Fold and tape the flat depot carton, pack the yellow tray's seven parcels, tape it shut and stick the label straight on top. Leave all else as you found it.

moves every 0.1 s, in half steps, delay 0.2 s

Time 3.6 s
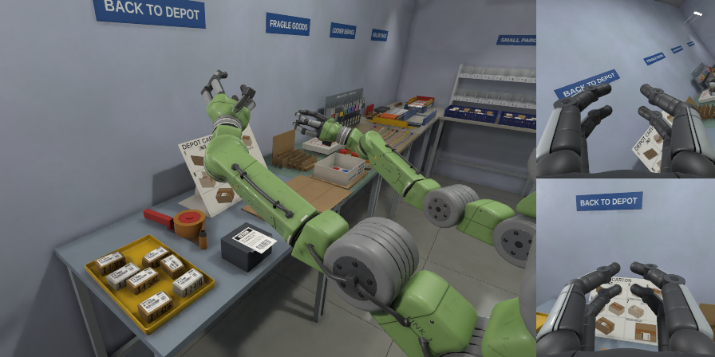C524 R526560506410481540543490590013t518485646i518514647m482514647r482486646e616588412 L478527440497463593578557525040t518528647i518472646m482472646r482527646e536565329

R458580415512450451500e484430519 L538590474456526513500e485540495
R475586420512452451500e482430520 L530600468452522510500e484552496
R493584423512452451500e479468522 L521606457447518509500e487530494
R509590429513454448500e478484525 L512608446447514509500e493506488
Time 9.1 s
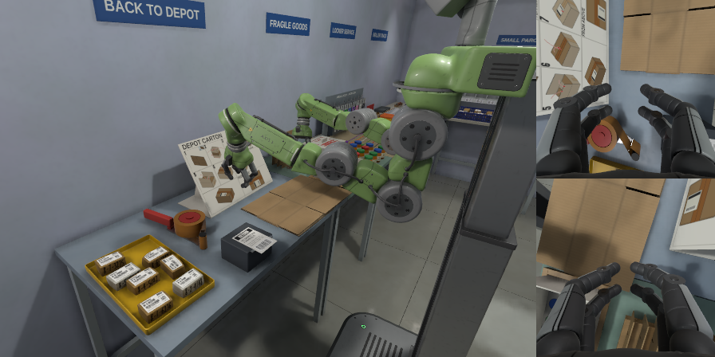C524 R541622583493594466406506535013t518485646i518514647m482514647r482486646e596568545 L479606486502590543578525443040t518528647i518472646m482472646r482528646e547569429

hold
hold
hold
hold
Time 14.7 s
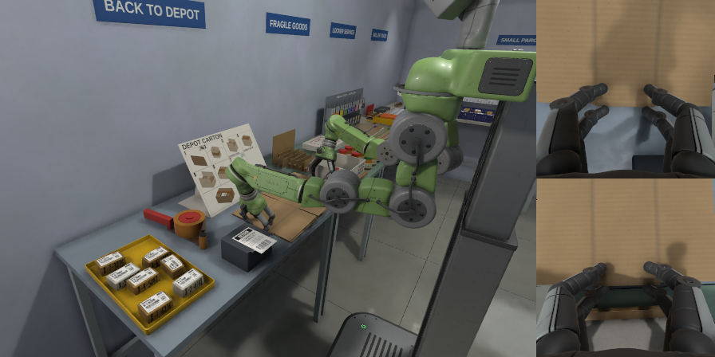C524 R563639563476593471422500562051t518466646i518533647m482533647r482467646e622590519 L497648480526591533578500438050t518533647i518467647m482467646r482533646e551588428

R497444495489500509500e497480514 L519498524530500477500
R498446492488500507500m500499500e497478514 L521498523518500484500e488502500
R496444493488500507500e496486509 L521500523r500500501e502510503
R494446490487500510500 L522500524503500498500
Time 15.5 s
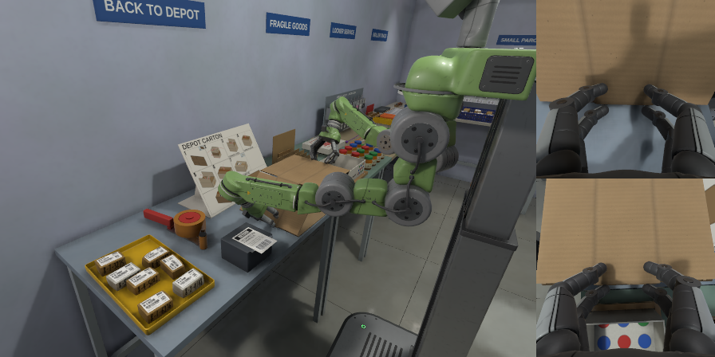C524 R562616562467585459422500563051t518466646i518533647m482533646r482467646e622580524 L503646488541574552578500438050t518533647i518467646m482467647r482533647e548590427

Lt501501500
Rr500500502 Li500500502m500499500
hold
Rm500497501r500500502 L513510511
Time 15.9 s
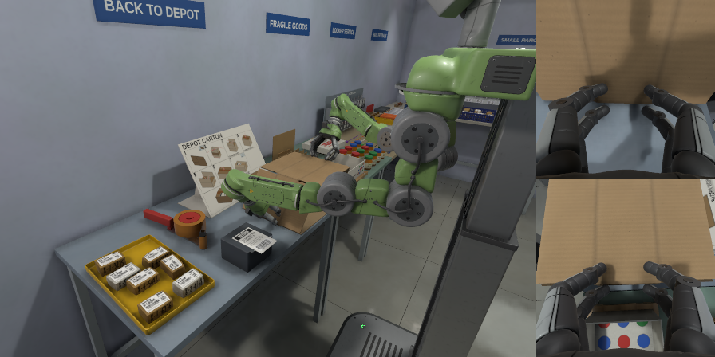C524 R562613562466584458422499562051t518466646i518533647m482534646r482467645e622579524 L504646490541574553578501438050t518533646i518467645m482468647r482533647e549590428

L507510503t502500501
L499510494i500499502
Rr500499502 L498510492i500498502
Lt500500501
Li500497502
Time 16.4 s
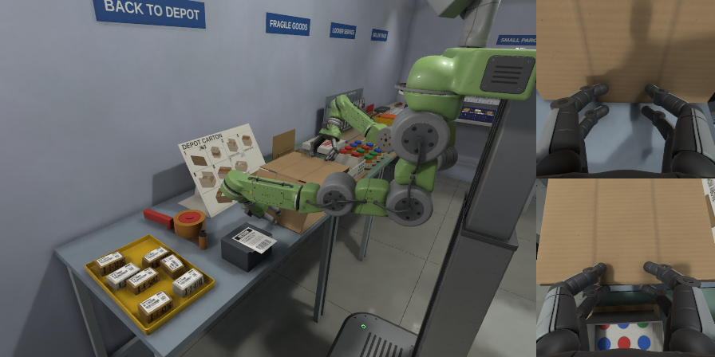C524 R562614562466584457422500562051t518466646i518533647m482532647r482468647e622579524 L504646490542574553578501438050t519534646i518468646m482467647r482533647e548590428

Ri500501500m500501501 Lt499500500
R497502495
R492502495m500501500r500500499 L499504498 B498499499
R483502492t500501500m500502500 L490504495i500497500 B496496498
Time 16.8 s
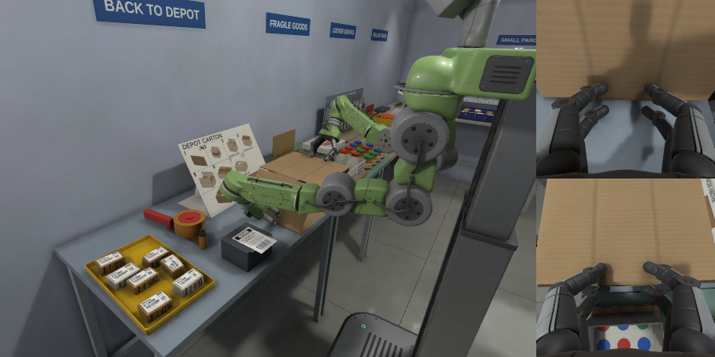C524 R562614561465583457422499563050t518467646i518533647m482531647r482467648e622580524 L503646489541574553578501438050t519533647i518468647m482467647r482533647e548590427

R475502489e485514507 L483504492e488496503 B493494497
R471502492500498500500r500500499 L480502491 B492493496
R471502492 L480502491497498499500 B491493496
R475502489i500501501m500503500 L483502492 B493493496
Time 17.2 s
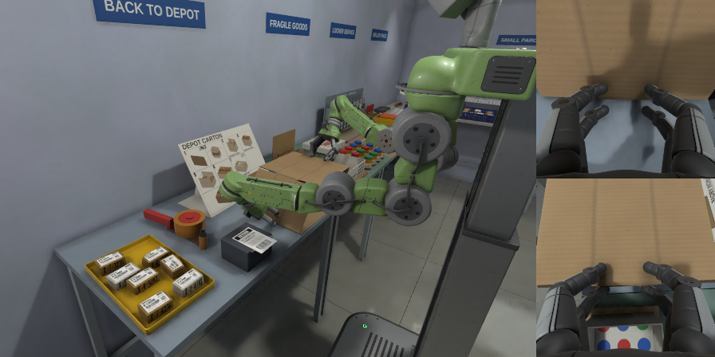C524 R561614561465583457422499563050t518466646i518532646m482531647r482467647e623581525 L503647489542574553578501438051t519533647i518467647m482467647r482533647e548589428

R483502492 L490502495i500499500 B495495497
R490500495i500501501 L496502498
R495500496499498498500
Rr500499500
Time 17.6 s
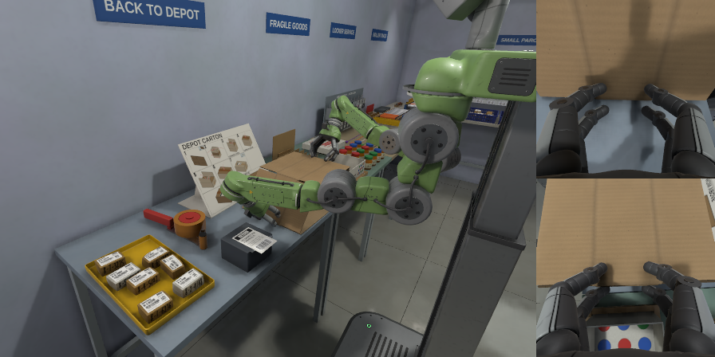C524 R562614562464583458423499563050t519467646i518533647m482532647r482467646e626582526 L504647489542574552578500438052t519533647i518465647m482467647r482533647e549589430

Rm500503499 Li500500501
R500502496
L503502501500500500500i500500501
Ri500501500
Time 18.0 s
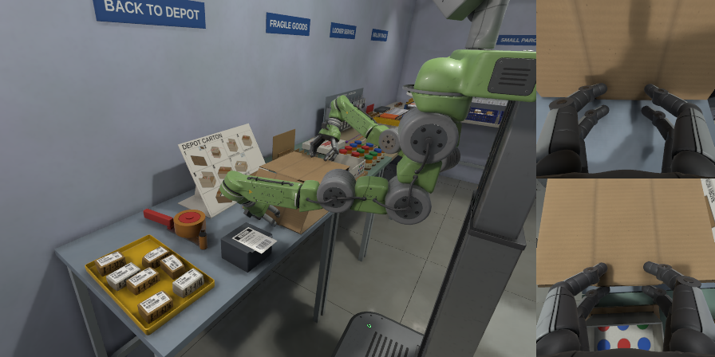C524 R561614562465583457422499563050t518467646i518533647m482533646r482467646e625581527 L503647489542574552578500437052t519534647i518466647m482467647r482533647e549589430

hold
Rm500502501
Li500501500
R501498497500500500500t500499501r500498500 L502500499500500500500
R499494494495500503500i500501501 L508500505
R495488491491500505500 L513500511
R493482488490500506500 L516502514
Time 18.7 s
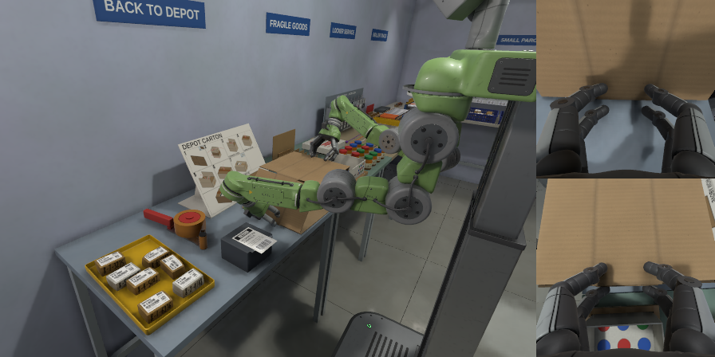C524 R562614562465583457422499563050t519467647i518533646m482534646r482467646e625581527 L503647489541574553578500438051t519534647i518467647m482467647r482533647e549589430

R493480485490500506500 L518502517t500499500
R491480485486500508500t500500499 L522504524
R485480479484500512500m500500501e499502503 L524504528i500499500
R470488462487502510500r500499501 L509496506502500499500t500499500i500500499
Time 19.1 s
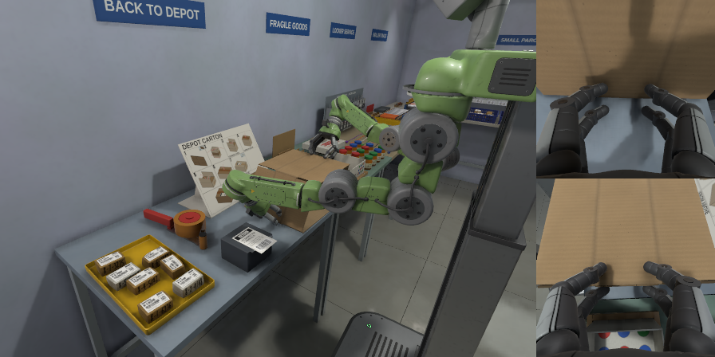C524 R560610560461579452422500563051t519466647i518533647m482534647r482467646e626579527 L505646491541574553579501438051t519534647i518467647m482467647r482533647e550589430

R457494444491500505500 L490482483503500498500i500499500
R453502437497500499500i500501500r500500501 L477462470509500492500
R455508438504500495500 L474454464516500488500i500500501
R456514440510500489500m500500499r500501500 L472452461519500486500
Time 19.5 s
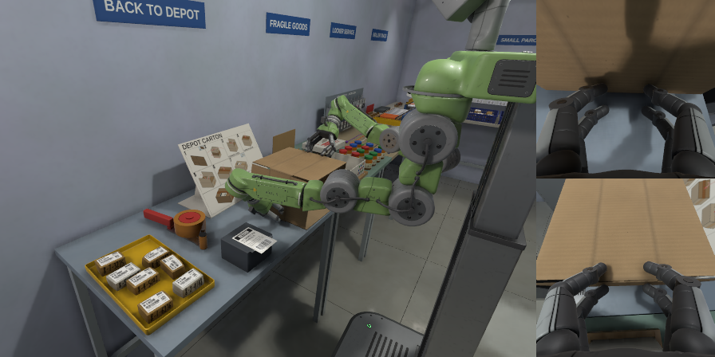C524 R554606553456572446422500563051t519467646i518533647m482534647r482466647e625580526 L506644493542573554578501438050t518532647i518467646m482467647r482533647e551589430

R458520442513500487500r500501500 L469456460520500483500
R459526443517502485500 L468466459522500482500
R461530447517502485500m500499500r500501500 L467480457522500482500
R466532452514500484500 L470496462518500484500
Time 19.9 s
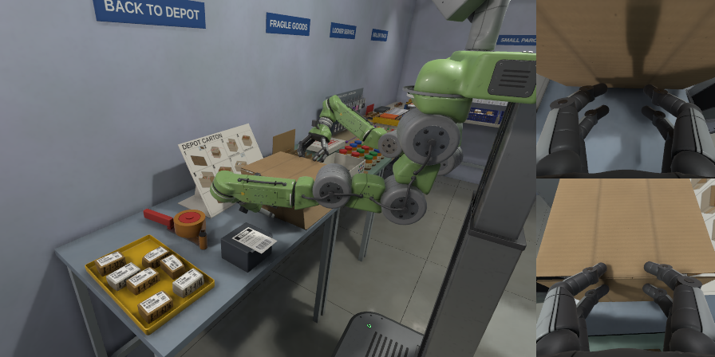C524 R545608540460577451422499562051t519467646i518534647m482534647r482466647e622583520 L500635485549561563579501438050t518532647i518467647m482467647r482533647e543583427

R472532461513500487500 L476508468514500489500
R484520477509502492500i500499500 L489508481509500495500
R498508492e490516499 Le498540497
L504496502500500500500
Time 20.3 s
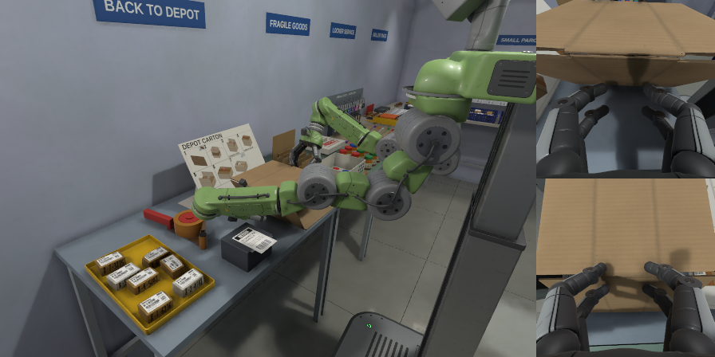C524 R537614531468586460422500562051t519467646i518534647m482533646r482467647e617586515 L494633477555545570579500438050t518532647i518467647m482467647r482533647e533582423

hold
L503498501
R503500501498500501500 L503496501
R513484513487500510500 L509476511506500494500
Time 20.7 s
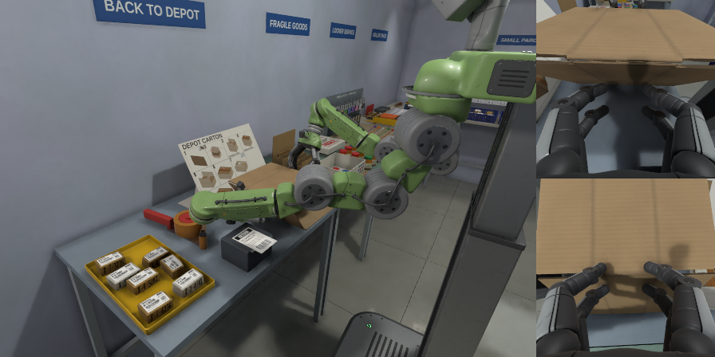C524 R536615530469587462423500563051t519467646i518533646m482533646r482467647e617588515 L493633476556543571579500438050t518532647i518467647m482467647r482533647e531583422

R526468531473500521500 L520454525513502490500e509506506
R544464553455500534500e533506536 L529444536518502487500e515512510
R558470568443500544500e539514544 L538448543521500485500e521518511
R560482571439500549500 L541454548524500481500e522524513
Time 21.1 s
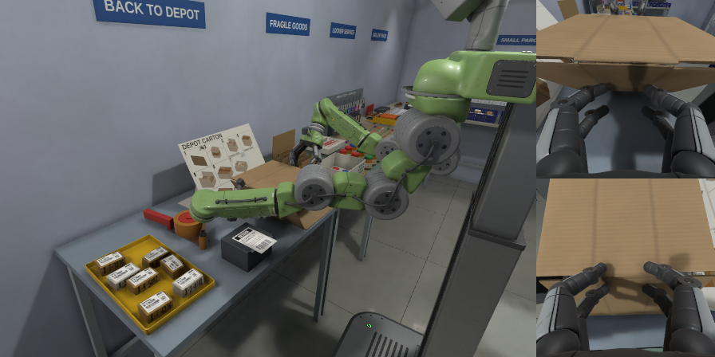C524 R538611532463580454422500563051t519466646i518533646m482533646r482467647e619587517 L495628479557538572578500438050t518532647i518467647m482467647r482533647e533583423

R555490567438500552500 L542462550525500480500e523532514
R545500555439500549500e511508530 L538472543525500480500e520538514
R536508544442500547500e507500526 L530480533524500481500e516536511
R524526528453500538500e499498526 L521490523518500484500e508528509
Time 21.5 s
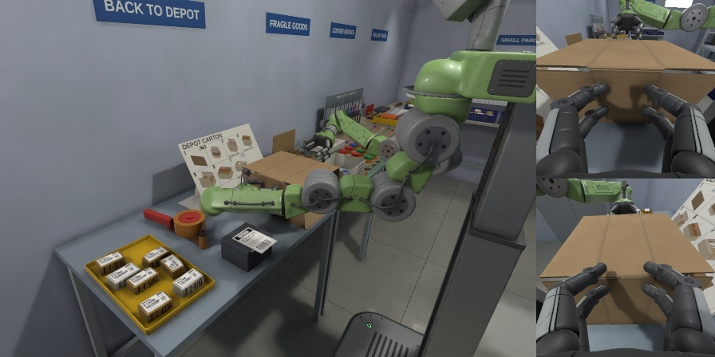C524 R549606546442538428422501563051t519466646i518533646m482533646r482467647e627590526 L503618489561519577578500438050t518532647i518467647m482467647r482533647e538588425

R513544513467500527500e495500522 L512498512514500489500e501522506
R504544502487500510500 L508500505508500493500
R501534497503498498500 L505498501503500498500
R500516496509498492500 L507498503
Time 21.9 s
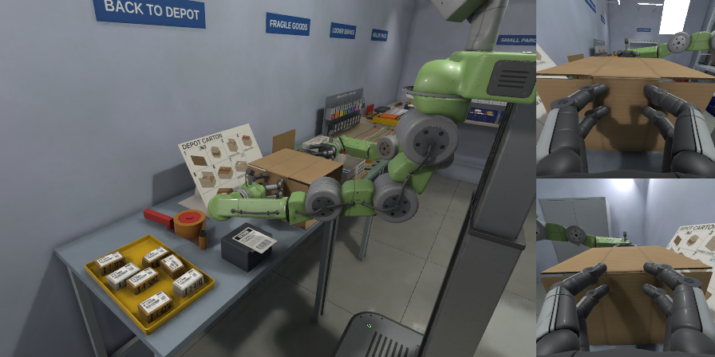C524 R554610552437494423423501563051t519466646i518533646m482533646r482467647e627591535 L507615494562502578578500438050t518532647i518467647m482467647r482533647e541594427

R499504494 L509498506
R498500492503500498500 L510498508
R497498490r500499500 L509498506i500501499r500501500
R494488490 L509488506
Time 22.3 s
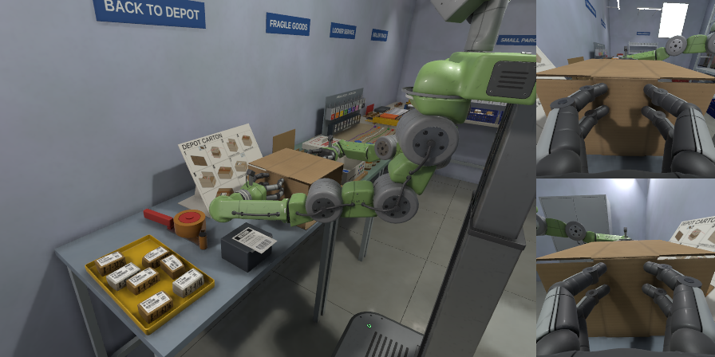C524 R554614553437497422422501563051t519466646i518533646m482533646r482468646e626591536 L508615495562500578578500438050t518532647i518467647m482467647r482533646e541595427

R494476490499500498500 L507476508501500497500
R492464491497500495500m500500501r500499501 L506462506497500495500
R488456491491498489500t500501500 L502456503493500488500t500501500r500500501
R477448493482496478500m500501501 L493448504483498475500i500500501
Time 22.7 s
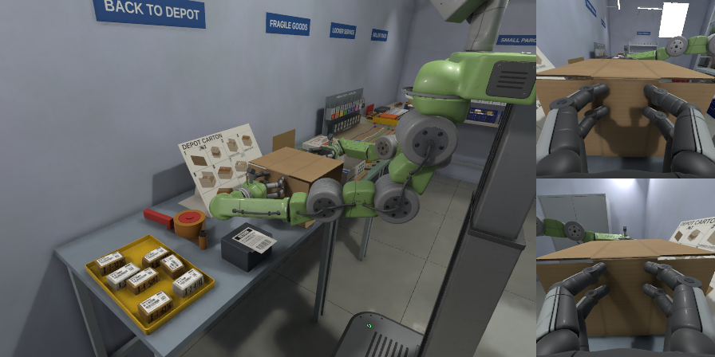C524 R554612553437498422422501563051t519467646i518533646m482533646r482467646e627591535 L508612495562500578578500438049t518532647i518467646m482467646r482533646e542594427

R465444496472496466500 L484446505473496463500
R451446497462494453500 L475446506465494451500i500499501m500499501
R444452497457492444500i500500501r500498502 L471454502459492443500
R442466493454492439500 L470468497454492436500
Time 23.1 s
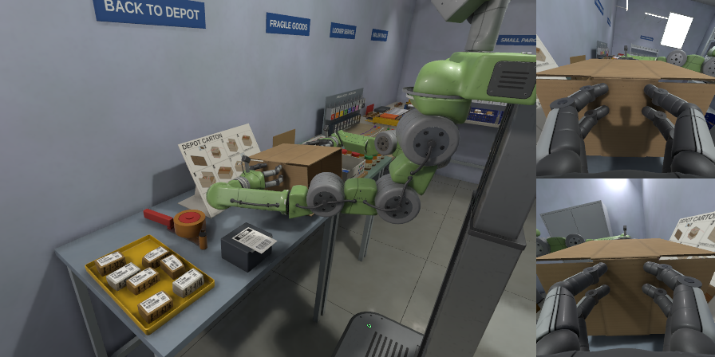C524 R550603553438499421423521560050t519467646i518533646m482533646r482467646e625585536 L505602495561501579578479440050t518533647i518468646m482467646r482533646e541589427

R442484489453492435500 L470484493455492434500r500500502
R443504483455492434500e473496509 L472504489458490434500e490536495
R446520481457492437500e477500505 L477522486459490436500i500499500m500500501r500501502e495554491
R452538478461492439500r500497501e477504505 L485542483460490438500m500500501e497536490
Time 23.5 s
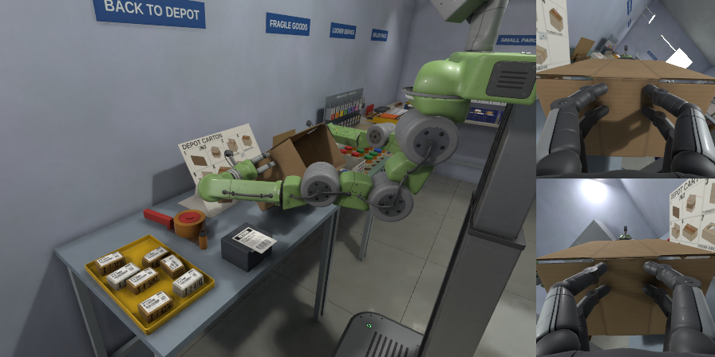C524 R539596554442499418440569541050t519467646i518533647m482533647r482468647e617581542 L497596494557501582560432459050t518533647i518467647m482467646r482533646e536582426

R457550479463492443500i500499500r500496501e477504505 L487550487463492443500e493516492
R465558477470494450500e475508506 L493558488470492450500e496524493
R470558478476494461500e480508503 L498560489476492461500r500502501e499524494
R478552479482496471500r500496501e480510503 L502552492482494471500e498518497
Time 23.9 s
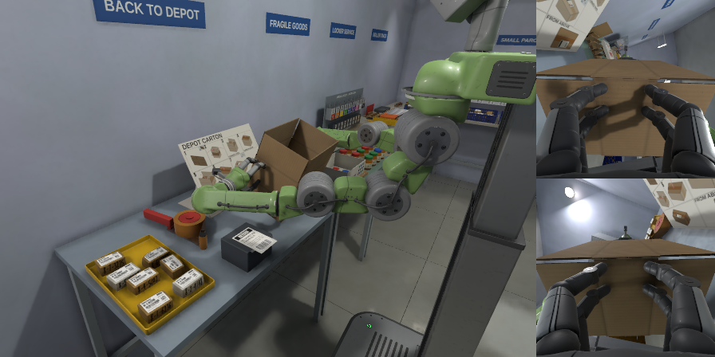C524 R530604552446500416476596514050t519467646i518534647m482533647r482468647e609581546 L491603489553500585524404485051t518533647i518467647m482467647r482532647e534589424

R484542482488498479500e486508499 L502542496486496481500e497514499
R489528486494498490500r500496501 L505530501492496491500i500501500r500502501e498510501
R493518488e489506502 L508520505e501508502
R495510489r500495501e493504497 L507512508e502508503
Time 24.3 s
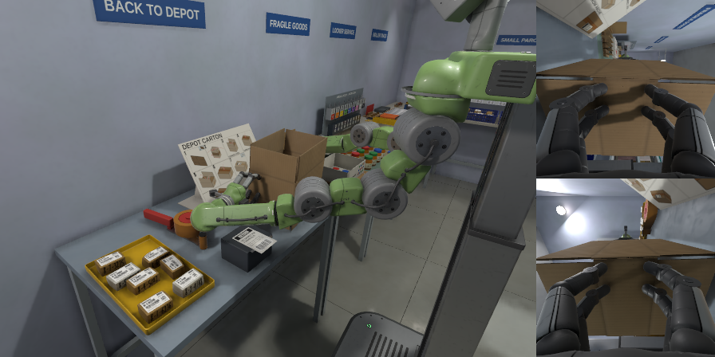C524 R527615550449500414499600501050t519467646i518533647m482533646r482468647e603582549 L490614486550500586502400499051t518533647i518467647m482467647r482533647e532592422

R495506489 L507506508m500499500e500506504
R495504489499502498500 Le503506505
hold
Li500499500
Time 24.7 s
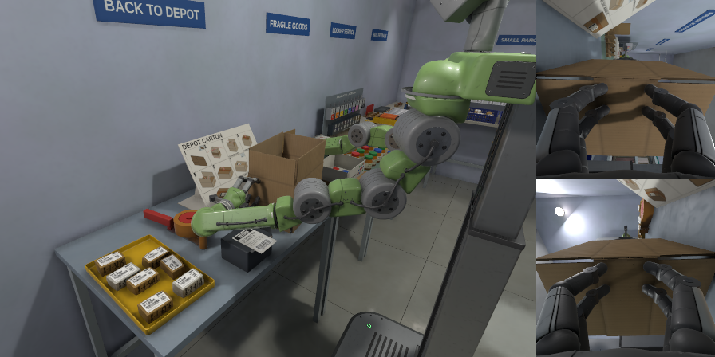C524 R526618550450500414500600500049t519467646i518533647m482533646r482467647e602583551 L490618486549500587500400500050t518533647i518467647m482468647r482533647e531592422

hold
R498496492t500497500i500503499m500505501r500493500 L505498504t500497500i500503500m500502500r500498501
R505492504502500499500t500491500i500510499m500512501r500486500e503510498 L494490483499500503500t500492500i500509500m500508500r500492500e494504494
R511486519503500501500t500486500i500517499m500519500r500479499 L482474462502500508500t500488500i500512500m500512500r500488500
R516478526505500501500t500484500i500518500m500519499r500483499e509508511 L482438466508500521500t500488500i500512500m500512500r500487500
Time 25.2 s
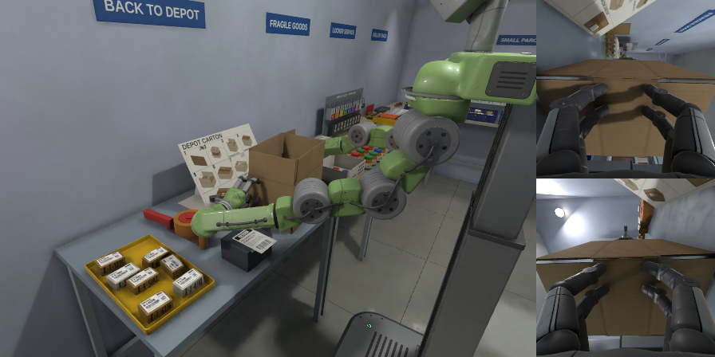C524 R526618550449500414500600500052t519466646i518534646m482534647r482464647e602583551 L489618485550500587500400500048t518532647i518468647m482468647r482532647e531592422

R514466527508500502500t500485500i500515500m500514499r500488499e510506505 L492406486515500536500t500489500i500511500m500512500r500488500
R511458519512498504500r500495500 L504394502516502542500t500492498i500511497m500511497r500489497
R504442514519496507500i500504500m500503500 L507390508518502545500t500498500i500502500m500501500r500498500
R498436508523496507500 L505390509520504544500t500497499i500504499m500504499r500495499
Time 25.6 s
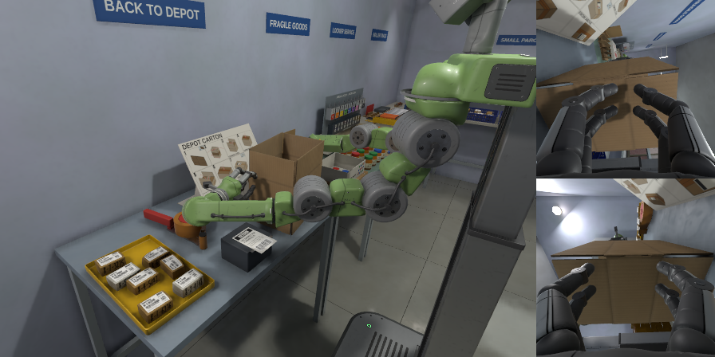C524 R528613555450504414500600504090t519447647i518553646m482555647r482445646e604585551 L486603480549503587519402493019t518517647i518482647m482482647r482518647e531589419

R494436506523496507500 L502394508520504544500t500488495i500517493m500517493r500482493
R493434504523496507500 L502394508521504546500t500499501i500500501m500500501r500500501
R491434505525496506500 L505400509523504549500t500497500i500505499m500505499r500495499
R491438505527496502500 L506408510524504555500t500506503i500492504m500493503r500508503
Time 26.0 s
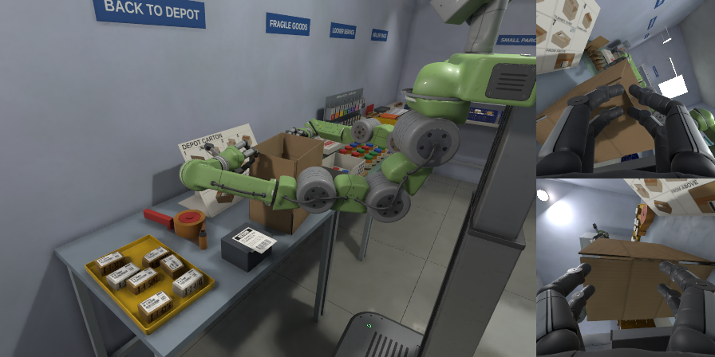C524 R527600558452515414494598521095t519444646i518555646m482556647r482444646e605579551 L487581482549508587549415479000t518508643i518494643m482493643r482506643e533583420

R491440505529494501500 L507418512526506562500m500495502
R490444506531494497500 L506430513529508567500
R486450508532496495500 L506442513530508568500
R483460510535498488500 L507454515532510572500
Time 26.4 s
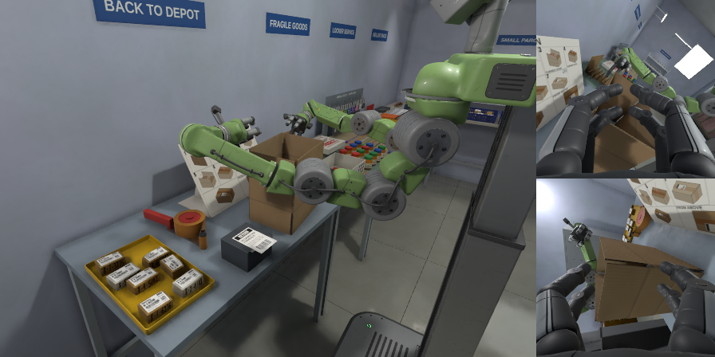C524 R525588559454532417491591540095t519444646i518556646m482556647r482444646e603571551 L488562485549513586578449464011t518514647i518487646m482487646r482513646e531578421

R483470510537498484500 L507464515532512576500i500499500
R481478511537498480500 L507474515533512578500
R478484511539498479500 L507482515533512578500
R478488511540500478500 L508486514532512579500
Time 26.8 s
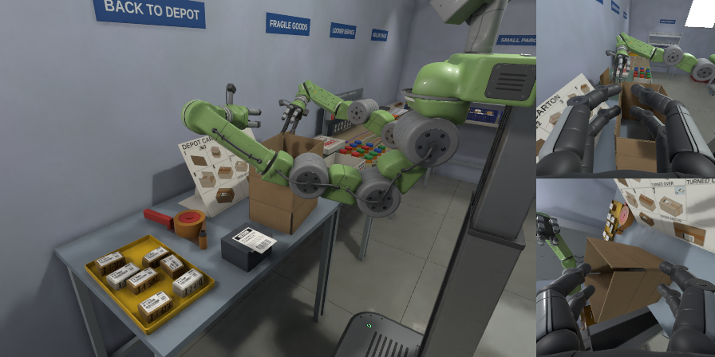C524 R521581562460556427498579562095t519444646i518556646m482556647r482444646e598560551 L488553488547519586587505452013t518514647i518486647m482486647r482514646e528575423

R478492511542502477500 L508488514532514579500
R478490511540502478500 L507492515530516580500
R478488511540502481500 L507494515530516580500
R478484511541502482500 L509498515530516580500
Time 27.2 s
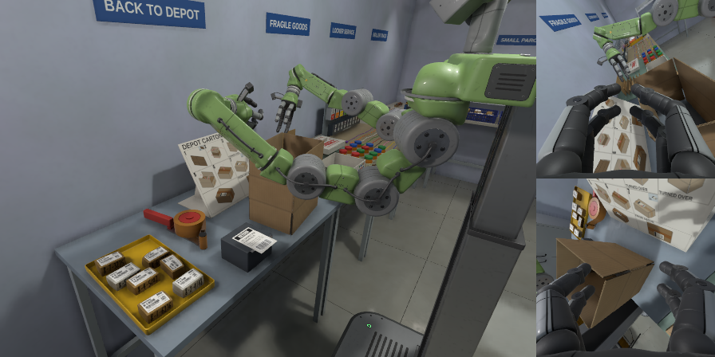C524 R516580566473581447510557582095t519444646i518556646m482556647r482444646e590550549 L489551492543524587562562453013t518514647i518486647m482486647r482514646e527577425

R478482511541504487500e466470471 L509502515530516580500e500508507
R480476510540504490500 L507506515528518581500
R484474508537504492500 L508508514528518581500
R487474506532504495500 L509510515525518580500
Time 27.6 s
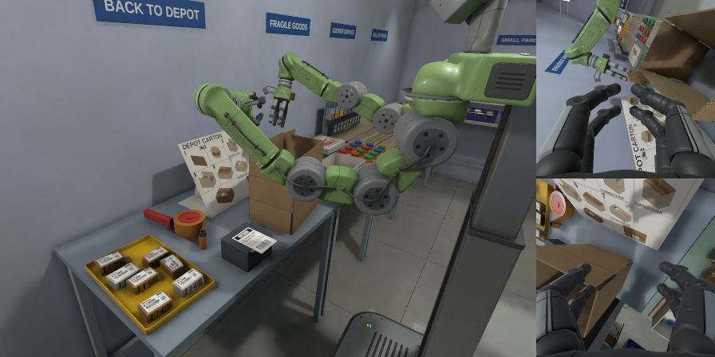C524 R511577569483595473517529594095t519444646i518556646m482556647r482444646e582543544 L490551495537528588509594466013t518514647i518486647m482486647r482514646e527579427

R489476505528502497500 L508514516525518580500
R491478505523502500500e489486478 L508518516525518580500e500514507
R496482505519502500500 L508524514523518580500
R501488502 L509526515523518580500
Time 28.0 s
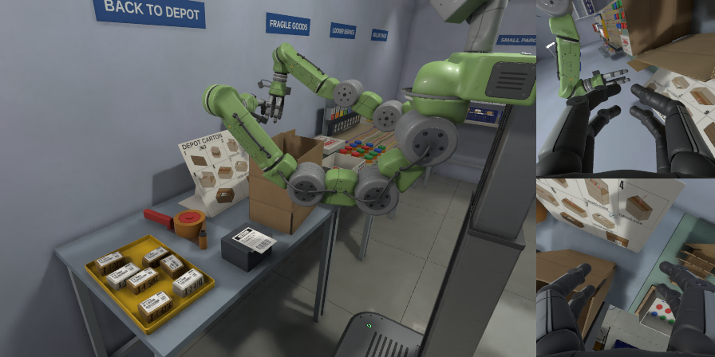C524 R507572572486599496520507598095t519444646i518556646m482556647r482444646e578540538 L491554499531531590451586487013t518514647i518486647m482486647r482514646e529584429

R503496498504500500500 L509530515523518580500
L507534515523520580500
R504500500 L507536515521518576500
L507530512516514565500
